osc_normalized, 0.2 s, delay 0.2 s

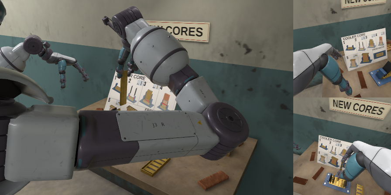R 666 -1 347, -11 39 -92, 99 -3 -14, 20, tips 21 29 153, 23 84 155, 9 56 78. L 663 335 254, 0 -42 -91, -100 0 0, 119, tips 21 14 152, 30 -130 154, 6 -130 154. Base. Camera -35 -603 612, 76 53 -38, 57 -82 -1

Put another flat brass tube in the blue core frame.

[0.001, 0.001, -0.293, 0.001, 0.021, -0.004, 0.92, 0.000, 0.000, 0.000, 0.000, 0.000, 0.000, 0.000, 0.000, 0.000, 0.000, 0.000, 0.000, 0.000, 0.000, 0.000, -1.00, 0.000, 0.000, 0.000, 0.000, 0.000, 0.000, 0.000, 0.000, 0.000, 0.000, 0.000, 0.000]
